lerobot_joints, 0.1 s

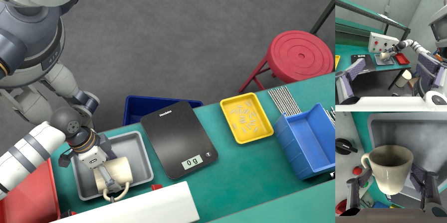R joints 119 60 89 136 -115 -85 29, 419 -211 798, 48 -3 -88, -65 66 -38, 96. L joints 113 99 125 129 -17 -52 156, 302 179 1081, 29 -94 -20, -87 -34 36, 120. Torso joints 362. Camera 608 -410 1696, -14 44 -89, 89 45 8
{"right_j1.pos": 118.6, "right_j2.pos": 60.2, "right_j3.pos": 88.8, "right_j4.pos": 136.3, "right_j5.pos": -115.4, "right_j6.pos": -85.0, "right_j7.pos": 28.9, "right_grip.pos": 80, "left_j1.pos": 113.0, "left_j2.pos": 99.4, "left_j3.pos": 124.9, "left_j4.pos": 129.3, "left_j5.pos": -17.5, "left_j6.pos": -51.7, "left_j7.pos": 156.4, "left_grip.pos": 100, "t1.pos": 362.5}

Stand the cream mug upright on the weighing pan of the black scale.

{"right_j1.pos": 118.6, "right_j2.pos": 60.4, "right_j3.pos": 88.8, "right_j4.pos": 136.3, "right_j5.pos": -115.4, "right_j6.pos": -84.8, "right_j7.pos": 28.6, "right_grip.pos": 47, "left_j1.pos": 113.0, "left_j2.pos": 99.3, "left_j3.pos": 124.9, "left_j4.pos": 129.3, "left_j5.pos": -17.5, "left_j6.pos": -51.7, "left_j7.pos": 156.4, "left_grip.pos": 100, "t1.pos": 362.5}
